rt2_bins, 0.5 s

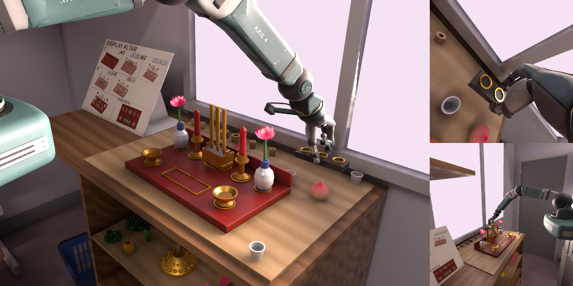R 677 -392 86, -6 -20 -98, 96 -29 0, 24, tips 15 19 124, 15 72 125, 6 44 63. Base. Camera -196 -553 509, 80 43 -42, 48 -88 1

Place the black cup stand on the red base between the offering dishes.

0 99 170 204 127 129 137 232 128 128 128 128 128 128 128 128 128 128 128 128
